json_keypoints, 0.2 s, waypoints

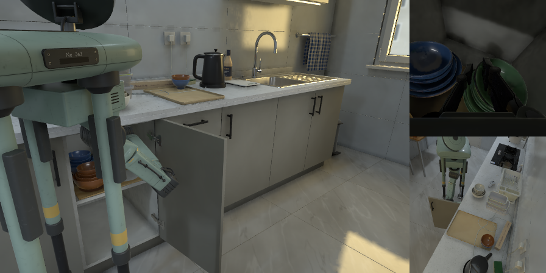R 663 452 586, 24 85 -46, 97 -16 20, 20. Base. Camera -392 -626 1150, 86 39 -34, 42 -91 2
{"arm": {"points": [634.2, 349.7, 642.1, 643.6, 455.4, 582.5, 682.3, 448.8, 590.4]}, "base": [0.0, 0.0, 0.000]}

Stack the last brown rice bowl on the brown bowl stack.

{"arm": {"points": [634.1, 349.6, 641.8, 641.5, 455.6, 581.8, 684.5, 448.3, 590.7]}}
